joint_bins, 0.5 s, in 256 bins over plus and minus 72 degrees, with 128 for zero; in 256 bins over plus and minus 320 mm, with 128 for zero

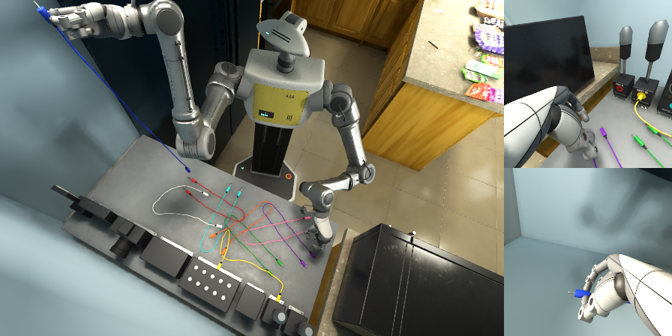R joints 97 18 24 107 -61 -92 91, 451 -492 919, 86 -42 29, -33 -89 -31, 0, tips 18 39 122, 23 62 123, 7 49 67, -11 47 59. L joints 21 37 -36 124 5 -97 100, 599 238 167, 26 -26 -93, -71 -70 0, 10, tips 17 -32 122, 18 -70 124, 7 -47 80, -11 -43 71. Torso joints 826. Base. Camera 865 -11 1229, -47 -5 -88, -18 98 4

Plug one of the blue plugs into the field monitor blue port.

128 129 130 129 129 128 127 0 128 128 128 128 128 128 128 128 128 128 128 128 129 127 127 129 127 126 128 23 128 128 128 128 128 128 128 128 128 128 128 128 128 137 157 128
